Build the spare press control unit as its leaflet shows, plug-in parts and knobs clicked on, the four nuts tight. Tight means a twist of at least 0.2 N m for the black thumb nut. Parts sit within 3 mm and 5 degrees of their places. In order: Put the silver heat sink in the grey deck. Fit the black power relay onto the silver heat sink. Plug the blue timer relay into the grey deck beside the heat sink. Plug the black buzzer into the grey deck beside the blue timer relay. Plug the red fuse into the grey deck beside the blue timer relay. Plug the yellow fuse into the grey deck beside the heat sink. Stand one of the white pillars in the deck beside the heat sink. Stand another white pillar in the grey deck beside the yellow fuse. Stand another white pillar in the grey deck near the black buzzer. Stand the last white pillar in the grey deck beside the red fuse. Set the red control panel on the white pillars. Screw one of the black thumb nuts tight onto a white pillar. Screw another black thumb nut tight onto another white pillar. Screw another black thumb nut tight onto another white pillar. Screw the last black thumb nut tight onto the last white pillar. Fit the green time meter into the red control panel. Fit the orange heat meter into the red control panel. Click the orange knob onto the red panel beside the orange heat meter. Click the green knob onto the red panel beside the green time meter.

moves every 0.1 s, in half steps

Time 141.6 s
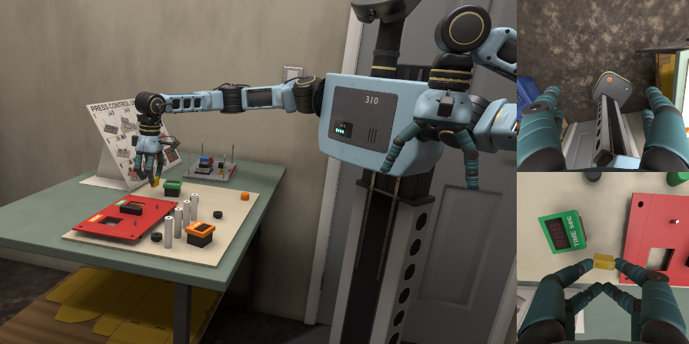C516 R429588519499600500488500401024t518481631i519522631m481507626r481493627e484529573 L581534402500600500409500541112t519566631i519434631m481434631r481566631e650510390

hold
Rt500510497i500483494
Rt500511497i500482494m500498499r500503500
Rt500511496i500481493m500497498r500503499
hold
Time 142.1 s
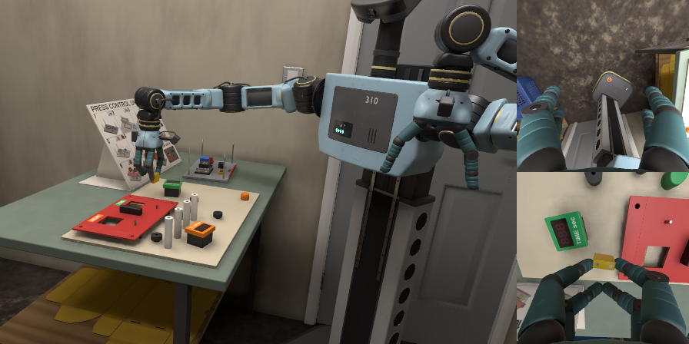C516 R429584519500600500488500401024t518481631i519521631m481506626r481493627e484529573 L581534402500600500409500541112t519566631i519434631m481434631r481566631e650510390

R504492508500494500500t500518493i500471487m500488493r500512493
R509482518500480500500t500526487i500461477m500478485r500523485
R516466535500460500500i500460476m500478485r500523485
R523454552500440500500t501527487i500459475m500477485r500524485
R529446564500426500500i500458475
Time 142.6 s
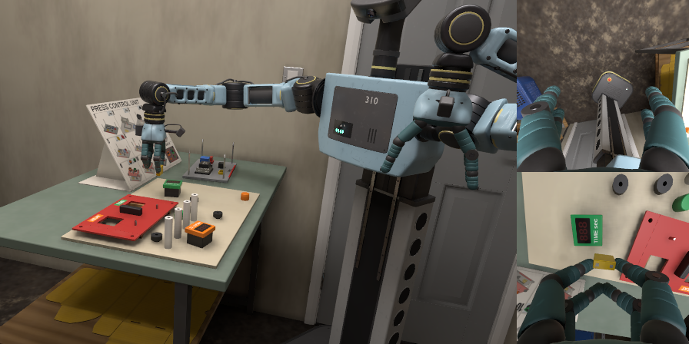C516 R431580523499600500507500400023t518482630i519521631m481505625r481495626e486526577 L581534402500600500409500541112t519566631i519434631m481434631r481566631e650510390

R534446570503418499500
R535450573503414499500
R537454571503412499500
R539458572501412498500
R541464573501412498500
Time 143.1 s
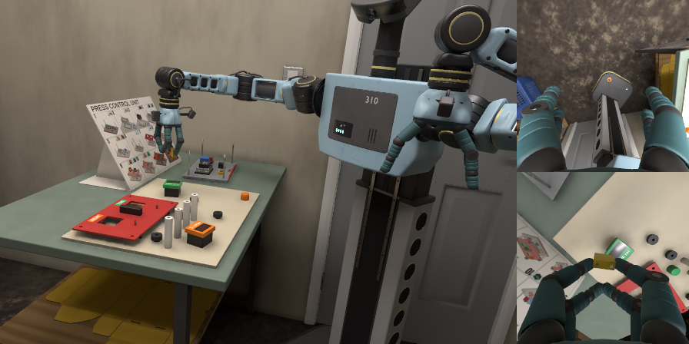C516 R439569539499600500569501427023t519482630i519521631m481505626r481495626e495519590 L581534402500600500409500541112t519566631i519434631m481434631r481566631e650510390

R541470573503412499500
R543474573503412499500
R544480571503412497500e555474544
R546486572501414496500
R546490570501414496500
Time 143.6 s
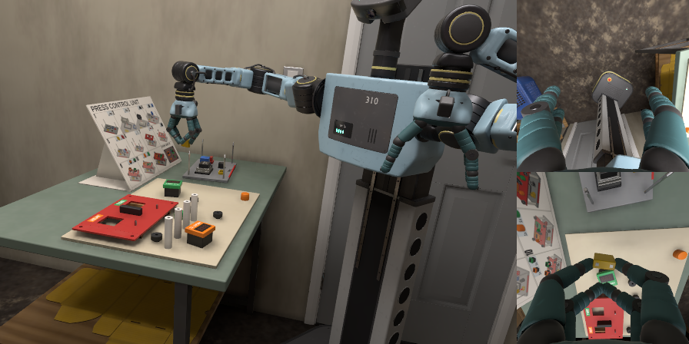C516 R448564555499600501599501483023t519482630i519521631m481505626r481495626e507512600 L581534402500600500409500541112t519566631i519434631m481434631r481566631e650510390

R548496571501414498500
R549498569503412499500
R551500569503412499500
R553500570503412499500e573484526
R553502570501412496500
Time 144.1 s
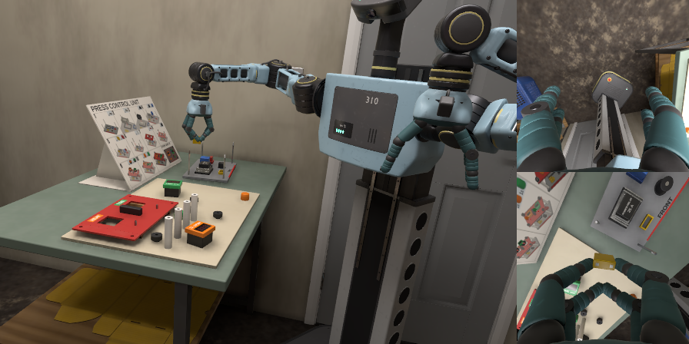C516 R458564570499600502589500546023t519482630i519521631m481505626r481495626e522506607 L581534402500600500409500541112t519566631i519434631m481434631r481566631e649510390

R555502569501414496500
R555504569501414496500
R558506568503414499500
R558506568503412499500t499526488i501458474m500477484r500523484e581498510
R560510568503412499500
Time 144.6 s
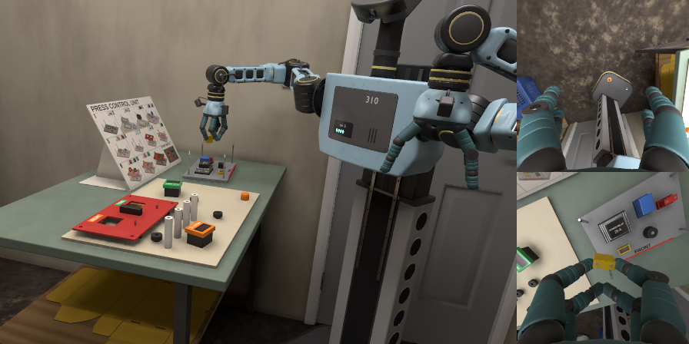C516 R469566584499600503544498590023t519482630i519521631m481505626r481495626e539504611 L581534402500600500409500541112t519566631i519434631m481434631r481566631e650510390

R561512569501412496500
R559522564501418496500
R553532556501426496500
R541552541501444498500e541512497
R523574525
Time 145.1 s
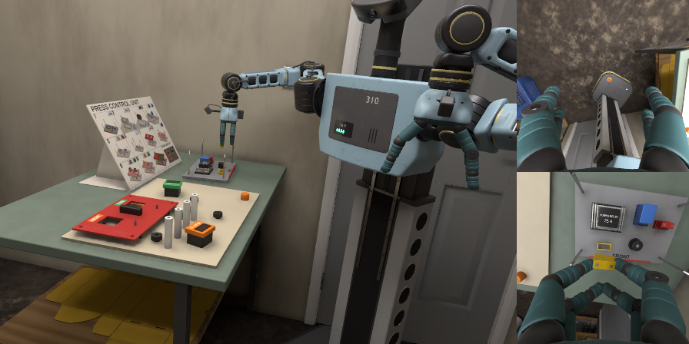C516 R480573596499600503491497600023t518482630i519521631m481505626r481495626e554505611 L581534402500600500409500541112t519566631i519434631m481434631r481566631e650510390

R510584509501486498500
R501578503502496501500
R502556501
R502530501
hold
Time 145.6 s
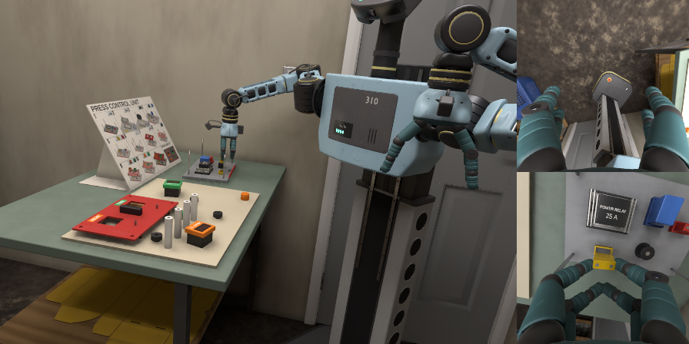C516 R481586597499600503488497599023t518482630i519521631m481505626r481495626e552507611 L581534402500600500409500541112t519566631i519434631m481434631r481566631e649510390

hold
hold
hold
R502510501502504501500
R502520501504508499500
R502532501504508499500e489508503
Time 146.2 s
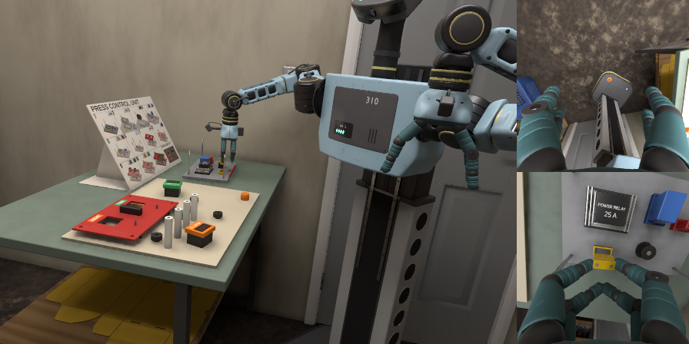C516 R481588597499600505491495599023t518482630i519521631m481505626r481495626e552507611 L581534402500600500409500541112t519566631i519434631m481434631r481566631e649510390

R500538500e486514504
R501536498
R503532499
R503524499
R502518501
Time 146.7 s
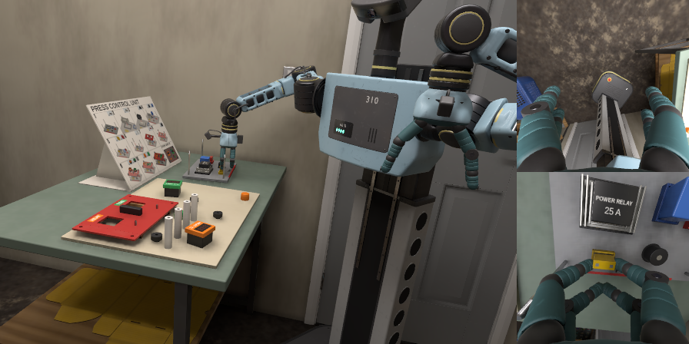C516 R481595597500600506492494600023t518482630i519521631m481505626r481495626e549509612 L581534402500600500409500541112t519566631i519434631m481434631r481566631e650510390

R500510500
hold
hold
hold
R502506501i500458473
R502510501
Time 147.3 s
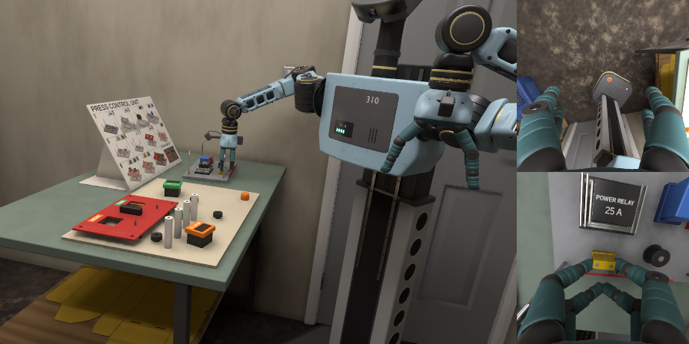C516 R481596597499600506492494600022t518482630i519521631m481505626r481495626e548509612 L581534402500600500409500541112t519566631i519434631m481434631r481566631e650510390

R502514501
R500518500
R500520500
R500522500
R499524502
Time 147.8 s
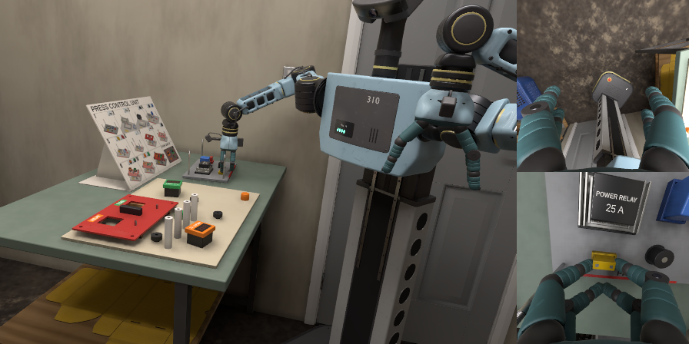C516 R481598597498600506492494600022t518482630i519521630m481505626r481495626e548509612 L581534402500600500409500541112t519566631i519434631m481434631r481566631e650510390

R500520500
Rt501527487i500459476
hold
R499518502
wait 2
R499512502
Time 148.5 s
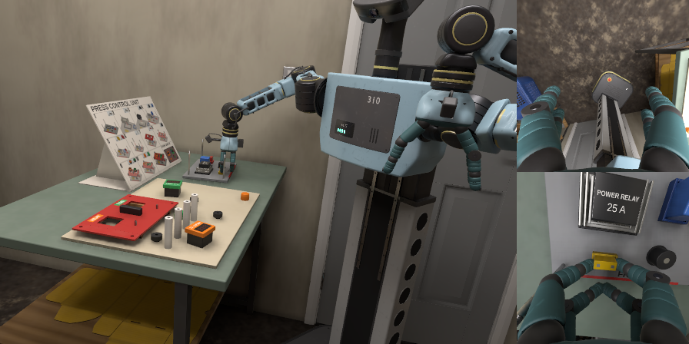C516 R481598597498600506492494599022t519484629i519522631m481505626r481495626e548509612 L581534402500600500409500541112t519566631i519434631m481434631r481566631e650510390

R499504502
R499498502
R499492502
hold
hold
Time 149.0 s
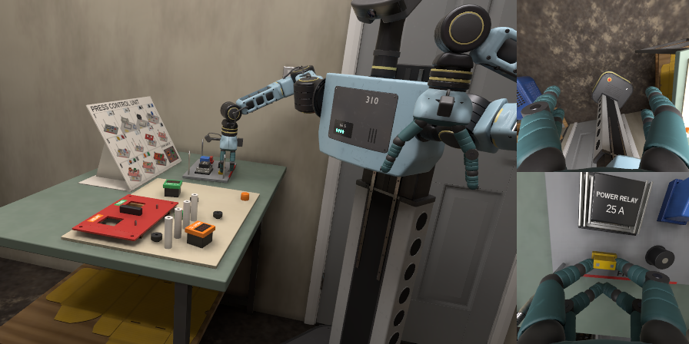C516 R481597597499600505492495600022t519483630i519521631m481505626r481495626e548508612 L581534402500600500409500541112t519566631i519434631m481434631r481566631e650510390

hold
Rt500521491i500467484m500482489r500518489
Rt500507498i500488497m500493497r500506497
Rt500499500i500501500m500501500r500499500
Rt500497500i500503500m500503500r500497500
Rt500496500i500505500m500505500r500496500
Rt500492500i500507499m500514502r500487502
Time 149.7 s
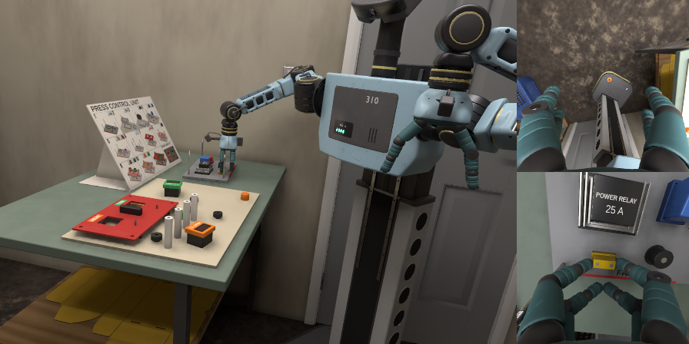C516 R481597597500600506492494600030t518479630i519525631m481508626r481492627e548508612 L581534402500600500409500541112t519566631i519434631m481434631r481566631e650510390

Rt500493501i500504500m500515504r500485504
Rt500497501i500499500m500514504r500486504
Ri500498500r500491502
Rm500505501r500495501
hold
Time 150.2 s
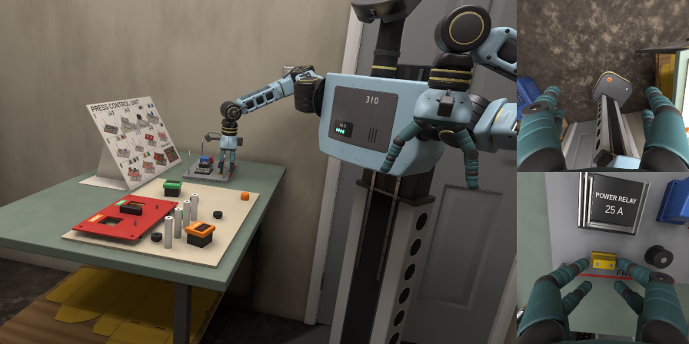C516 R481597597499600506492494600037t518474631i519527631m481525631r481475631e548508612 L581534402500600500409500541112t519566631i519434631m481434631r481566631e650510390

Rr500498500
Rm500501500
Rr500499500
hold
R500486500t500502500i500496500m500497500r500503500
R500466500t500506498i500491498m500492498r500508498e515498499
R500434500t500510498i500486497m500486497r500514497e524494497
R502404501t500499501i500501501m500502501r500499501e531488496
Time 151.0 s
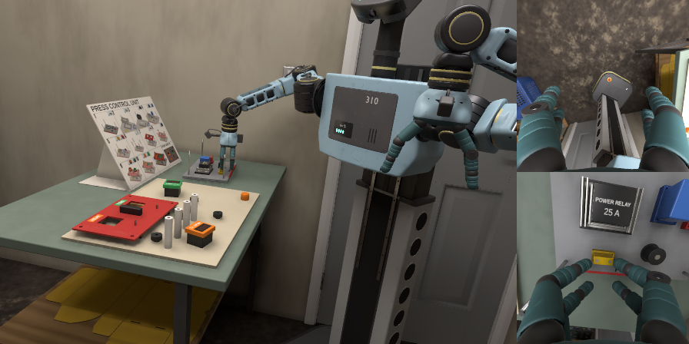C516 R481592597499600506492494600024t518479630i519520630m481519629r481480629e550508612 L581534402500600500409500541112t519566631i519434631m481434631r481566631e649510390

R497388491500498500500e523484495
R487388477500494500500t500494501i500507502e509484497
R473408449499488497500e477490501
R453436419499480497500i500502500r500498500e435502504
R443464393499472497500
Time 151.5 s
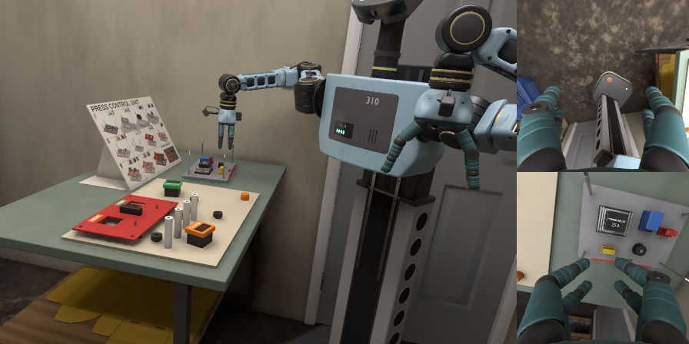C516 R477571590499600506486494599033t518475631i519524631m481525631r481476631e549505611 L581534402500600500409500541112t519566631i519434631m481434631r481566631e649510390

R439478379499468497500
R445486372498466499500
R452488370498466499500
R459492369496466499500
R466494367496466499500
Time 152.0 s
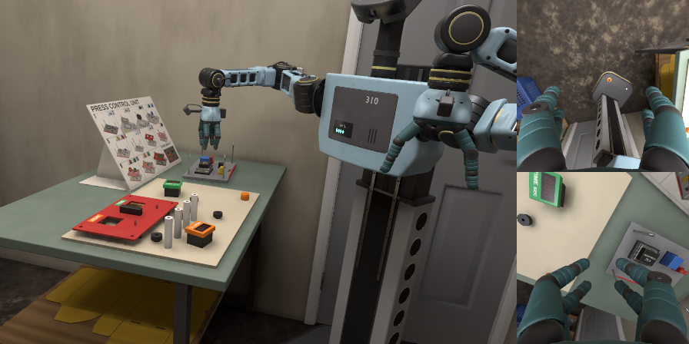C516 R465568563499600505463495593034t518475631i519525631m481525631r481475631e525508609 L581534402500600500409500541112t519566631i519434631m481434631r481566631e649510390

R473496365496466499500
R482498363498464499500
R490500364496464499500
R499502363496464501500
R507506363496464501500
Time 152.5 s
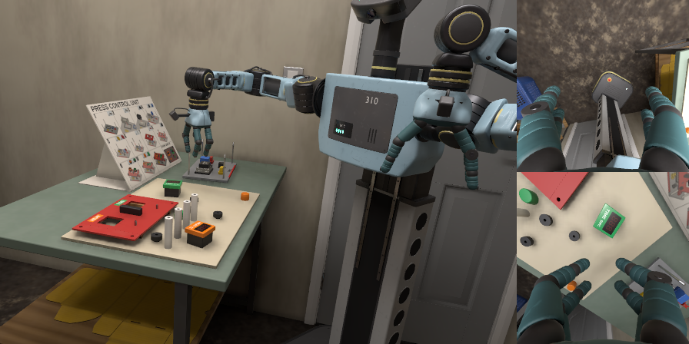C516 R461568534500600503440497580034t518475631i519525631m481525631r481475631e502515597 L581534402500600500409500541112t519566631i519434631m481434631r481566631e650510390

R516508364496464501500
R524514365496464499500
R531518367496466499500e431530403
R536524371496466499500
R542530379496468501500
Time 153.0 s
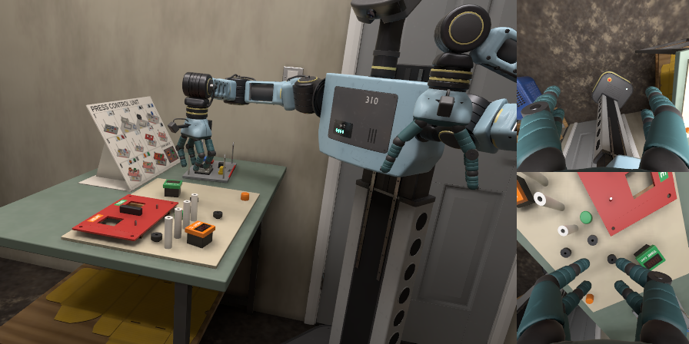C516 R466571505500600502421499562034t518475631i519525631m481525631r481475631e486523578 L581534402500600500409500541112t519566631i519434631m481434631r481566631e650510390

R540536399496472501500
R533538427496480501500
R521532456498488499500
R510520482
hold
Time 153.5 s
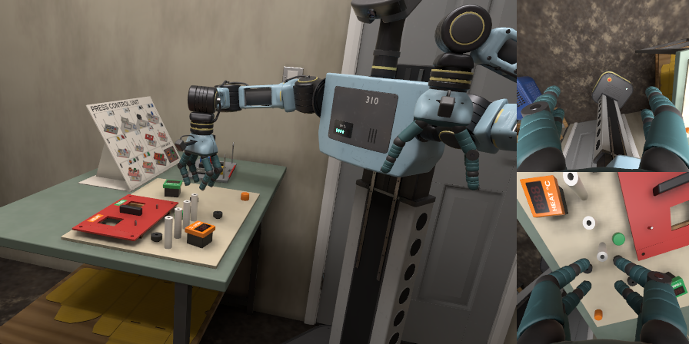C516 R471578490500600501413500550034t518475631i519525631m481525631r481475631e481528565 L581534402500600500409500541112t519566631i519434631m481434631r481566631e650510390

hold
R501500503
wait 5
R501500503
hold
hold
R503516503
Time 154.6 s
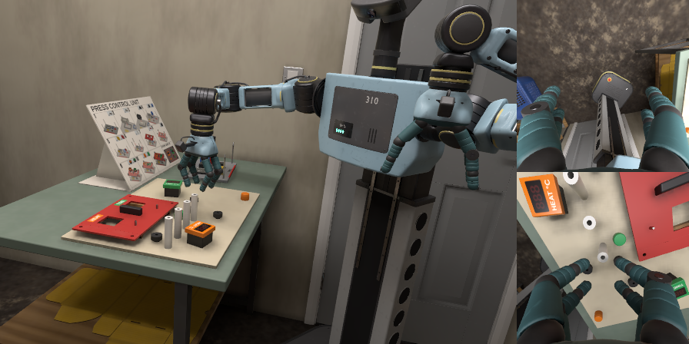C516 R472578490500600500413500550034t518475631i519525631m481525631r481475631e481528566 L581534402500600500409500541112t519566631i519434631m481434631r481566631e650510390

R503534503
R503546505497500501500
R501546504
R501532504
hold
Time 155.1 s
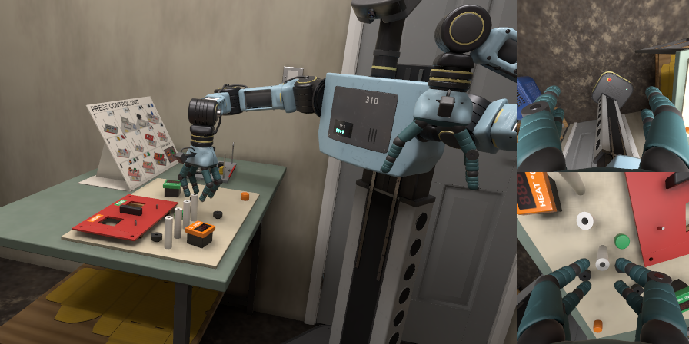C516 R472586490500600500413500550034t518475631i519525631m481525631r481475631e482530567 L581534402500600500409500541112t519566631i519434631m481434631r481566631e650510390

hold
hold
hold
R502498501t500512500i500487500m500488500r500512500
hold
Rt500509500i500491500m500491500r500509500
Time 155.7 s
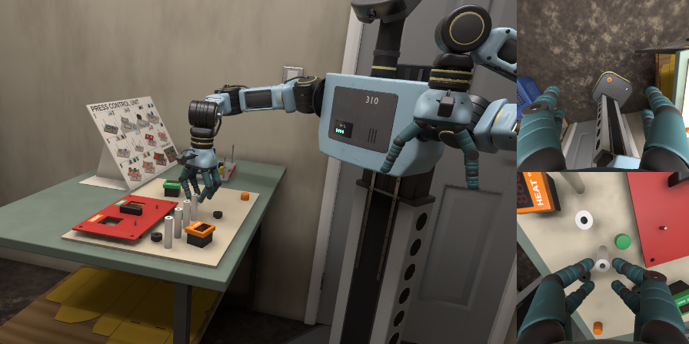C516 R472587491500600499413500550018t518483631i519517632m481518632r481482631e482530567 L581534402500600500409500541112t519566631i519434631m481434631r481566631e650510390

R500498500t500507498i500488496m500487496r500512496
Rt500515493i500476488m500477488r500523489
Rt500520490i500469482m500471483r500528484
Rt500517491i500473485m500482489r500518489
Rt500516493i500473486m500483491r500517491
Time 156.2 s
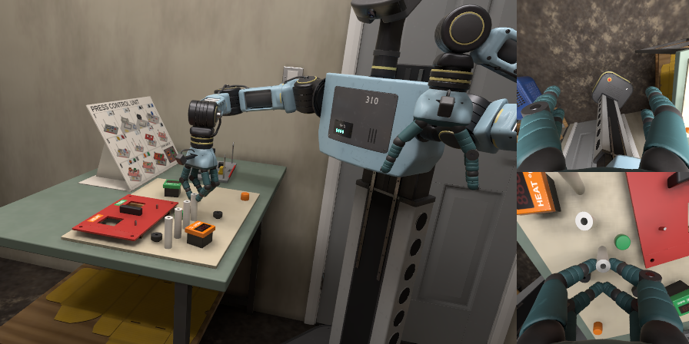C516 R472587490500600499413500550010t518487630i519514631m481505628r481494628e482530567 L581534402500600500409500541112t519566631i519434631m481434631r481566631e650510390

Ri500474487m500484492r500516492
hold
Rt500515493i500475487m500485491r500515491
Rt500514494i500476488m500485492r500514492
Rm500486492
Ri500477489m500487493r500513493
Rt500513495
hold
R502492501i500478489r500512493
R502480501i500478490m500488494r500512494
R502462501t500513495i500479490
R501448503m500489494r500511494
R501432503
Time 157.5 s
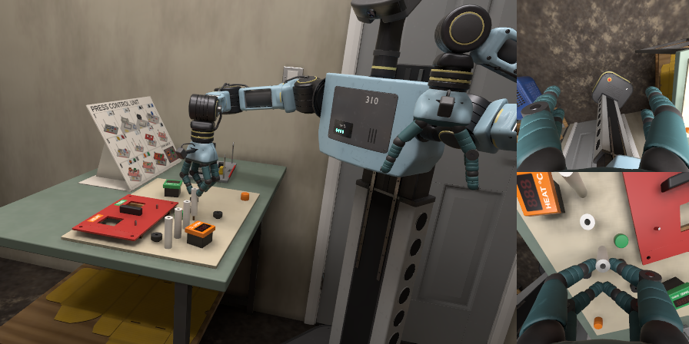C516 R472582490500600499413500550011t518487630i519514631m481505628r481494628e482529567 L581534402500600500409500541112t519566631i519434631m481434631r481566631e650510390

R501414503
R502414501t500512496i500480491r500511495
R502424501m500490495
R502450501t500512495r500510495
R501472503t500511495i500481492m500491495
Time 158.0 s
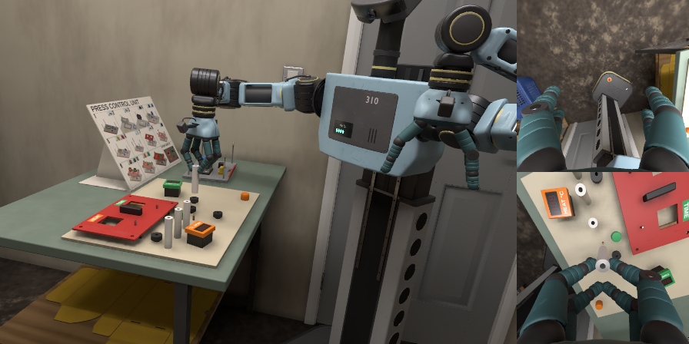C516 R472566490499600499413500550011t518486631i519514631m481505628r481494628e481524566 L581534402500600500409500541112t519566631i519434631m481434631r481566631e650510390

Ri500483493m500492496r500508496
Rt500510496
hold
Ri500482492
R501498504500502500500t500513495i500477489m500487493r500513493
R498490520500506500500t500521489i500466479m500476484r500524484
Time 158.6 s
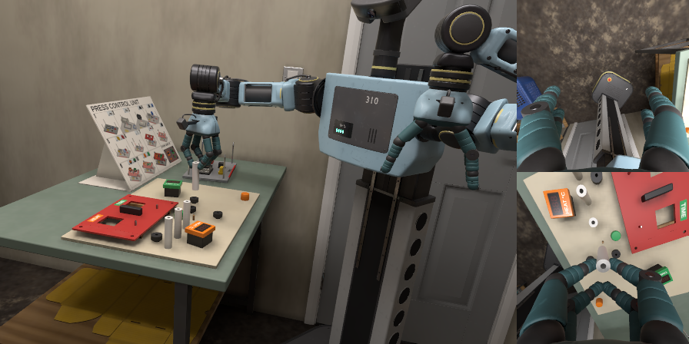C516 R472565491500600499414500550011t518487630i519514631m481505628r481494628e481524566 L581534402500600500409500541112t519566631i519434631m481434631r481566631e650510390

R492480544500514500500t500525486i500461473m500471479r500529479
R486468573502524501500t500526485i500460472m500471478r500529478
R480460599502532501500m500471478r500529478
R477458615502536501500t500525486
R476460625502540501500
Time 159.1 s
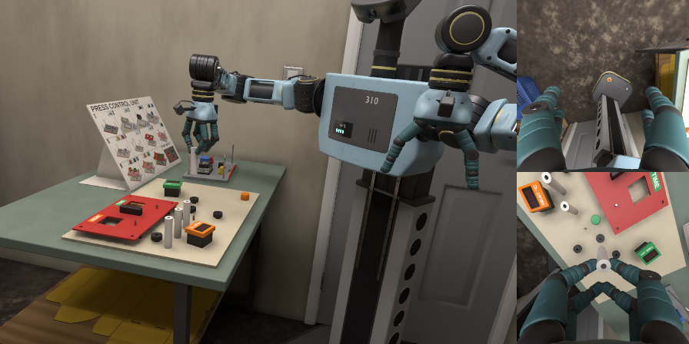C516 R468558508499600500425500566010t518488630i519513631m481505628r481495628e486520578 L581534402500600500409500541112t519566631i519434631m481434631r481566631e650510390

R474466628502540501500
R474472630502542501500
R474480630502542501500
R474488630503542499500
R473494632504542501500e575486561
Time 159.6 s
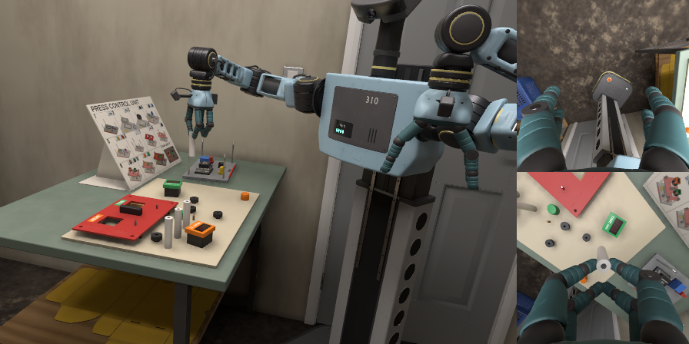C516 R462553535499600500448499586010t518488630i519513631m481505628r481495628e502514597 L581534402500600500409500541112t519566631i519434631m481434631r481566631e650510390

R473498632504542501500
R475502633504542501500
R476506631502542501500
R476508631502542501500
R474512630501542503500
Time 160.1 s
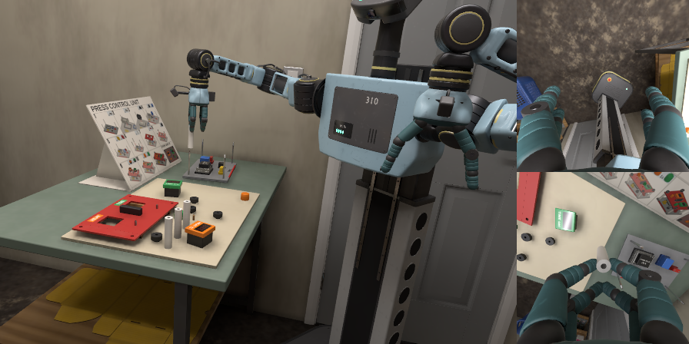C516 R456554563499600501477498597010t518488630i519514631m481505628r481495628e517512606 L581534402500600500409500541112t519566631i519434631m481434631r481566631e650510390

R475516627503542503500
R478522617503538503500e535498514
R483530589503528503500
R489532558501518503500
R495526528
